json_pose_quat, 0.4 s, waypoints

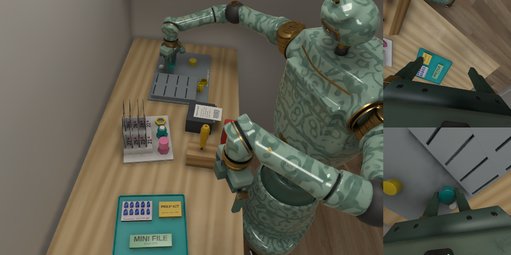R 444 -604 54, -1 0 -100, 80 60 -1, 37. L 521 245 277, 0 0 -100, 0 100 0, 110. Base. Camera 788 604 955, -26 -63 -73, -95 30 8
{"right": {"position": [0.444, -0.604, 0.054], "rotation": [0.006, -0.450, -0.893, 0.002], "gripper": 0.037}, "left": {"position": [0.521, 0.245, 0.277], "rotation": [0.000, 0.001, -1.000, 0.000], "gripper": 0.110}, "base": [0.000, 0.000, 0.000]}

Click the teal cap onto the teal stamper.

{"right": {"position": [0.491, -0.462, 0.105], "rotation": [-0.035, -0.330, -0.943, 0.002], "gripper": 0.027}}
